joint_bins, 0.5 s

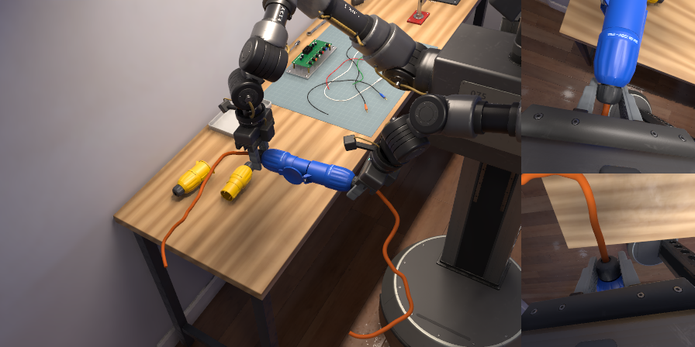R joints -22 137 15 105 -57 40 37, 459 -461 265, 2 8 -100, -99 -12 -3, 32. L joints 125 -12 -104 90 -40 21 -55, 428 -220 259, 5 -47 -88, -99 -12 1, 33. Torso joints 688. Camera 1199 150 1191, -54 -45 -71, -55 83 -10

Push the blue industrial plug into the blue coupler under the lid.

128 129 131 132 129 127 134 1 128 128 128 128 128 128 128 0 128
